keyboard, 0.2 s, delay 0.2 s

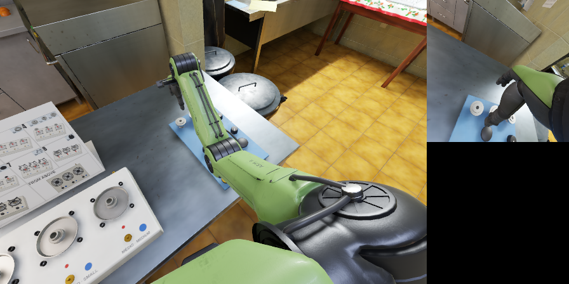R -143 496 568, 0 100 -1, -44 1 90, 86, tips 15 -3 125, 24 97 127, 6 100 125, -10 41 66. Base. Head -26 54. Camera 672, 0 81 58, 100 0 0

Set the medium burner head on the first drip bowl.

> f35 x19 index 0 -2 0
